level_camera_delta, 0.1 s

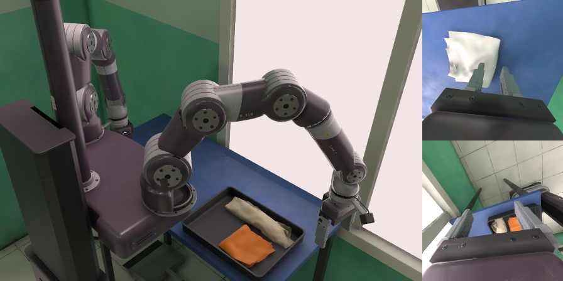R 337 871 816, 0 100 -1, -80 -1 -60, 93. L -311 998 1330, 7 99 -11, -53 13 84, 37. Base. Camera 1041, 1 58 82, 100 -1 0

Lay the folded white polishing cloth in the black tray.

R500500500 L500515500500500500500 B500500500
